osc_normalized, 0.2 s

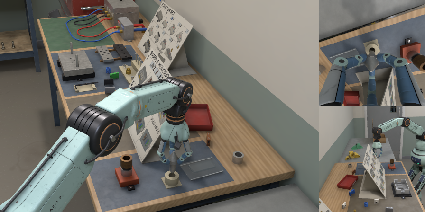R 630 -21 953, -1 -1 -100, -14 99 -1, 29, tips 0 -23 146, 19 11 146, -20 12 146. Base. Camera -272 -553 1784, 71 47 -52, 57 -82 3

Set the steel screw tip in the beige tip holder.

[-0.008, 0.002, -0.087, -0.019, -0.002, 0.001, 0.80, 0.000, 0.000, 0.000, 0.000, 0.000, 0.000, 0.000, 0.000, 0.000, 0.000, 0.000, 0.000]
